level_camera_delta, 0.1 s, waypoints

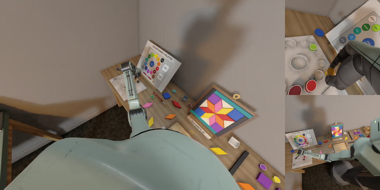R -72 694 665, 0 100 -2, 41 2 91, 13, tips 19 33 148, 21 76 150, 8 54 76, -14 52 68. Base. Camera 765, 0 82 57, 100 0 0

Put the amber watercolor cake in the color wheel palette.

R496508521502500500487t501515496i502486496m500499500r500499500 B500500499
